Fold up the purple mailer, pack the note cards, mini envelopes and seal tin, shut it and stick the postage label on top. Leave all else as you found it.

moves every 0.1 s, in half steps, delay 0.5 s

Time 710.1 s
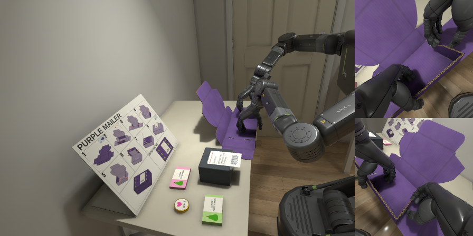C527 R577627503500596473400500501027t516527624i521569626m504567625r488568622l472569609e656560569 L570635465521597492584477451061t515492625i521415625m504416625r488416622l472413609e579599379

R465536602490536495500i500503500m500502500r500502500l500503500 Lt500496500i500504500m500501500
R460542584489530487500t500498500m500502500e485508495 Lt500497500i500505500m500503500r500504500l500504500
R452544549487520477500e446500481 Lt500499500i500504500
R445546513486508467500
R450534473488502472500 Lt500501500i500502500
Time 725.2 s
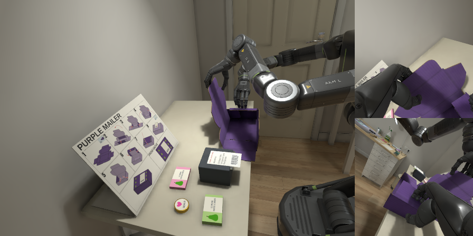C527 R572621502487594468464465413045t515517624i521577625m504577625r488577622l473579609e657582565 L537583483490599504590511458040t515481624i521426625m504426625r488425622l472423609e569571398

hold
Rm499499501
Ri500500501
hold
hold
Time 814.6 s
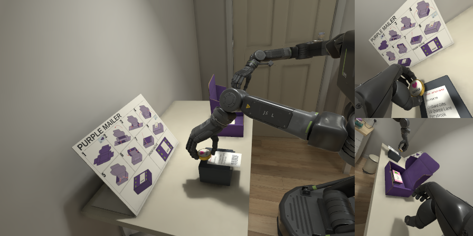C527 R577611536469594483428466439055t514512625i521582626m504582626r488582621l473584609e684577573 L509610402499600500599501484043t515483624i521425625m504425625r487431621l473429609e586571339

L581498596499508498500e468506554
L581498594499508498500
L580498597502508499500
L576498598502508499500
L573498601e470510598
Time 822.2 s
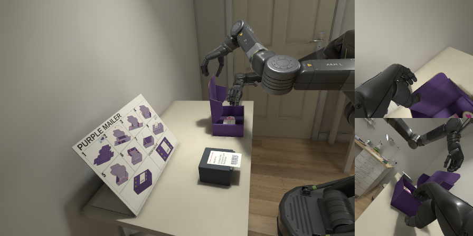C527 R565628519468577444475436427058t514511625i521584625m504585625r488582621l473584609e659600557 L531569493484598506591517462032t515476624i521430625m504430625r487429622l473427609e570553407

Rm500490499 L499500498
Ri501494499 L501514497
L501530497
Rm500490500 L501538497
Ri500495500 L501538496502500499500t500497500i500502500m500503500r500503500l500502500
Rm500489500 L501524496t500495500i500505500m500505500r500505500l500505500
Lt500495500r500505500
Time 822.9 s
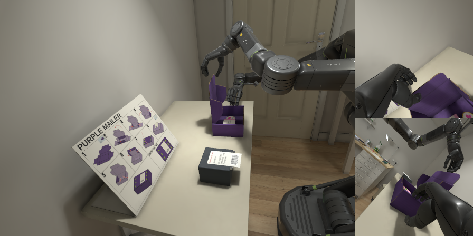C527 R565627519468576444475436427056t514511625i521582625m504583625r488582621l473584609e659600557 L531570494484598506591517462032t515476624i521430625m504430625r487429622l473427609e570554407

Ri499495500 Lt500495500i500505500m500505500r500505500l500505500
Rm500489499 Lt500496500i500505500m500505500r500505500l500505500
Lt500496500i500505500m500505500r500505500l500505500
Lt500496500i500505500m500505500r500505500l500505500
Rm500488499 Lt500496500i500505500m500505500r500505500l500505500
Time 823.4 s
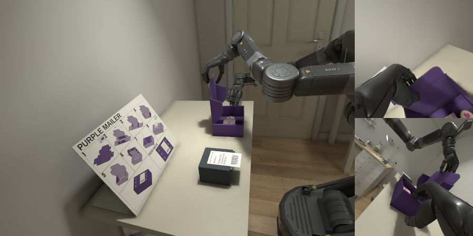C527 R565627519468576444475436427056t514511625i522581625m504583626r488582621l473584609e659600557 L531578493484598507591518462023t515472624i521434625m504434625r487434622l473431609e569559405

Lt500496500i500505500m500505500r500506500l500505500
Lt500495500i500505500m500505500r500506500l500505500
Ri500496501m500488499 Lt500495500i500505500m500505500r500506500l500505500
Rm500488498 Lt499495500i500506500m500505500l500505500
Lt499495500l500504500
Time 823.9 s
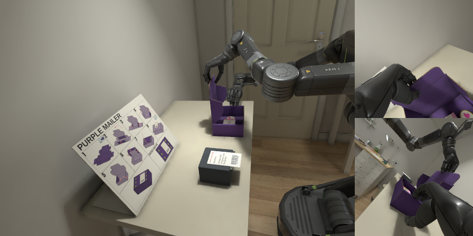C527 R565627519468576444475436427056t514511625i521581625m504583626r488582621l473584609e659600557 L531578493484598507591517462010t515466624i521441625m504442625r487441622l473438609e569559405

Lt501490496i499505497m500502498r500504500l500505500
Rm500487498 Lt502479491i499510495m500504497
Lt504472486i499514493m500507496r501505498
Ri501496499 Lt503473487r501506497l500502499
Ri501497499 Lt503473487i498515493
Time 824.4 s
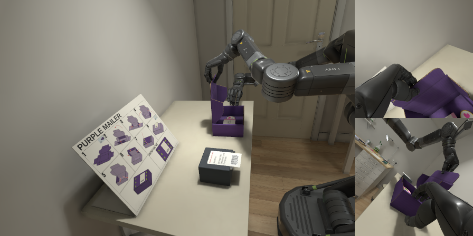C527 R565627519468576444475436427056t514511625i521581626m504583626r488582621l473584609e659600557 L531578493484598507591518462000t515462625i521446626m504448626r487448622l473446609e569559405

hold
hold
L501498497501500504500
L514500493508498523500
Ri500498500m501487498 L528502488517498543500
L537504485523500553500e494532449
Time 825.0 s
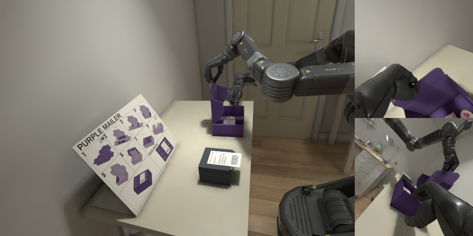C527 R565627519468576444475436427056t514511625i521581625m504582625r488582621l473584609e659600557 L531578493484598507591517462000t516460624i522447625m503448625r487450622l472449609e569559405

L537508485524500555500e498534458
L535512485524498555500e500540470
L533518486524498555500e503548480
L528528488523498553500i498514494r502507497l502504499e506550487
Ri500499500 L522536490521498548500
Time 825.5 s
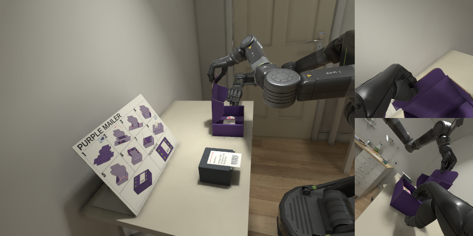C527 R565627519468576444475436427056t514511625i521581625m504582625r488582621l473584609e659600557 L535578492460590516583543465000t515460624i521447625m503448625r487450622l472448609e568564398

Rm500487498 L512546493517498536500
L501552496512498521500t502480492i501512495m501506497r501506497l502504499
L493548498505498509500t501494498i501504499m500502499r500502499l500501500
L491538499t500501500i501499500m500500499r500499500l499497501
L492528501500498500500t500501500i500498500m500499500l499495501
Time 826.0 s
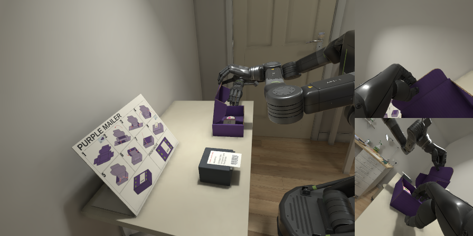C527 R565627519468576444475436427056t514511625i521581625m504582625r488582621l473584609e659601557 L543581490424557532552582477000t515459624i519446625m503448625r487449623l472446610e569574392

Ri500499501 L492522501t500499500i500499500m500501500l499497500
L494520500t501499500m500501500l500498500
Rm501486498 L494522500t501502500i500498500m500499500r500498499l500496500
Ri500499500 L493524498499500498500t501508499i500491499m500490499r501490499l501491499
L492524501500500500500t501502499i501497499m501497499r501495498l500495499e503506501
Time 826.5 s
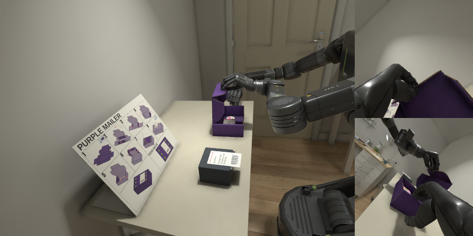C527 R565627519468576444475436427056t514511625i521581625m504582625r488582621l473584609e659601557 L544588490418546535542589482001t514462624i519445625m503446625r486447623l472446610e570581392

L492530501501498504500t500506500i501493499m501494499r501493498l501495499e504510505
L492534501502498506500t500505500i502494499m502495499r501491498l500494500e505512507
L492530501t500504500i502494499r501490499e505514502
Lr500496500
Li501500500r500502501
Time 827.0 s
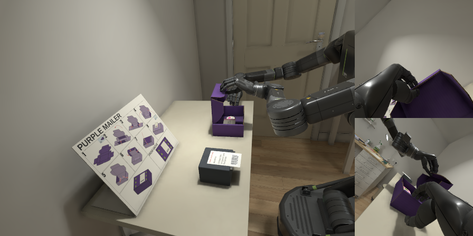C527 R565627519468576444475436427056t514511625i521581626m504582625r488582621l473584609e659601557 L543592490418544535541590483015t515467624i519437625m503437625r487439622l473438610e571583392

Li501502500m500505499
Li500503500m500507499r500503501
L496504501499500496500t500504500i500500501m500503499r500499500l500496500
Ri501500500 L501490497491498480500m500503499r500498500
L511470494481498458500t500505500i499497500m500502499r500496500l500496500
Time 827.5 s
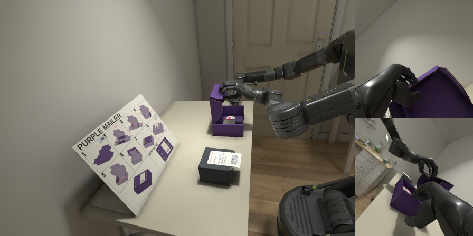C527 R565627519468576444475436427056t514511625i521581626m504582625r488582621l473584609e659600557 L543596490416541536538591484027t515471624i522430624m505428625r488431621l473432610e572585393

Ri500500499 L516452492477498447500i499498500e485448499
L516446492475500443500r500499500e484438508
L509438497475500443500e486434516
Rm501485497 L502434499475500443500t500503500i500499500m499499500r500498500l499497500e489434523
L488438509478500444500t500507500i500495500m499493500r500494500l499493500e495436534
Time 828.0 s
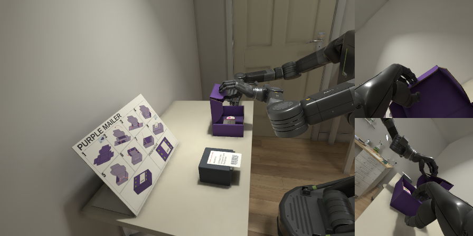C527 R565627519468576444475436427056t514511625i521582626m504582625r488582621l473584609e659600557 L544593489422554532550584479031t515475624i522430625m505429625r488430622l473428610e571583392

L477452519478500444500t500502500i500499500m500496501r500497500l500497500
Ri500500501 L465466526479500448500t500506501i500495500m500493501r500494500l500494500
L453478530480500452500t500507500i500493500m500492500r500493500l500493500
L443492531484500461500t500507500m500493500
Rm500485498 L435504532487500471500
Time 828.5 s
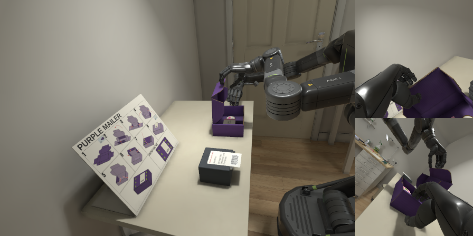C527 R565627519468576444475436427056t514511625i521582625m504582625r488582621l473584609e659601557 L547579488459590516583544466036t515479624i521427625m504429625r488427622l472424610e568566397

Ri500499500 L450508520494500483500
L477504506
hold
hold
hold
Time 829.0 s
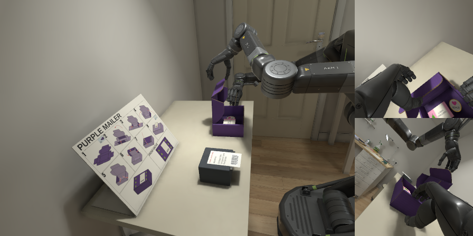C527 R565627519468576444475436427056t514511625i521582625m504582625r488582621l473584609e659600557 L536575496498600501592502461054t515487624i521419625m504419625r488418622l472415610e571556413

hold
L511516494
L522530490500498500500l500501500
Ri501499500 L533534484
L539526484t500499500i500501500m500501500r500501500
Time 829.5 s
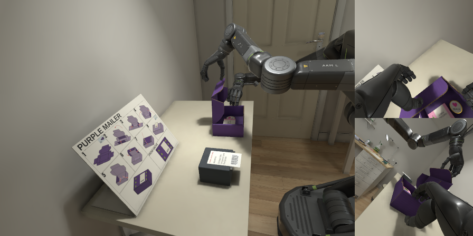C527 R565627519468576444475436427056t514511625i521582625m504582625r488582621l473584609e659600557 L533576497500600500592500461054t515488624i521418625m504418625r488418622l472415610e572556415

L539526484e494516479
Ri500499500 L538532486t500498500i500502500m500502500r500502500l500501500
L536536487t500495500i500502500m500501500
L534538488t500491500i500505500m500502500r500502500l500503500
Rm500484498 L531538487501500502500t501485498i500508499m500504499
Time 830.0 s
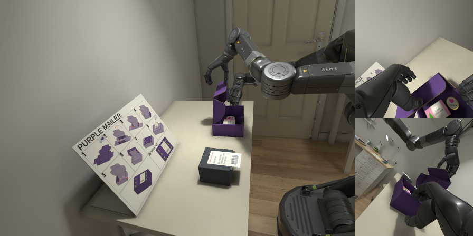C527 R565627519468576444475436427056t514511625i521582625m504582625r488582621l473584609e659600557 L539582495500600500593500462054t515487624i521418625m504419625r488418622l472416610e570561411

L532540488501500504500i500508499m500505499r500503500l500503499
L529542487504500511500t500505500i500501500m500502500
L529546487507500521500t500507502m500501501r500503500
L529546487512500534500t500502501i500500501m500499501r500506500l500505500
L531546487518500544500t500493500i500504500m500501500r500503500l500503500
